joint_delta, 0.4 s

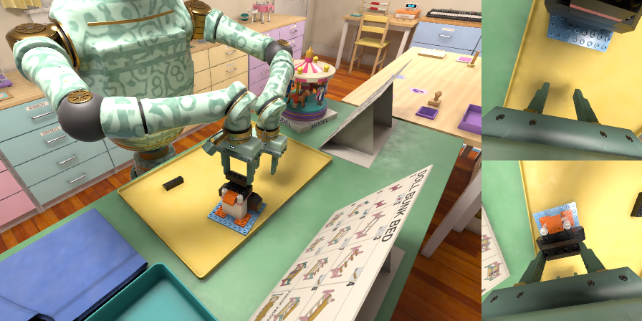R joints 88 11 -89 78 114 -105 -1, 514 -13 138, -1 1 -100, -98 -20 1, 63. L joints 80 28 -90 90 104 -97 16, 499 122 72, 0 -1 -100, -97 -23 1, 47. Torso joints 305. Base. Camera 883 -383 598, -55 56 -62, 72 69 -1

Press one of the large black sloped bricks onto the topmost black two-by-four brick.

R488496502490483509476490 L500500500500500500499500 B500500500
